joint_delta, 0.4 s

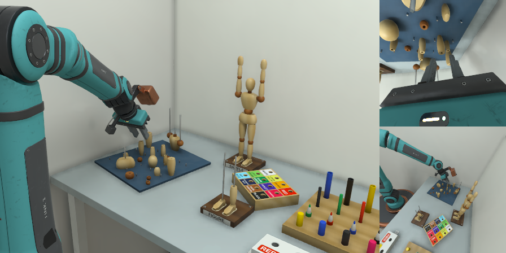R joints -32 -3 121 -20 30 31, 627 311 89, 55 15 -82, -26 97 0, 32. Camera -200 -627 577, 71 61 -34, 66 -75 2

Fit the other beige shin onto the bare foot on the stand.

R499510520480472523500
